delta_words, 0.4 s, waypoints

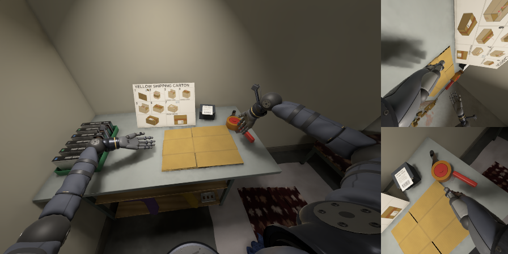R 216 435 524, -81 57 12, 56 70 43, 28, tips 56 104 75, 26 141 100, 5 153 102, -18 145 97, -40 120 88. L -228 457 478, 88 -37 29, -24 -88 -40, 28, tips 55 -104 74, 26 -141 101, 5 -153 102, -18 -145 97, -40 -121 88. Base. Head -19 41. Camera 1397, 0 66 75, 100 0 0

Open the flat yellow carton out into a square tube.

R down 43 tipaway 0 open 1t500500500i501502497m500500500r500499501l500502497 L left 3 down 16 away 1 open 1t500500500i501498497m500500500r500500500l500499498 B500500500
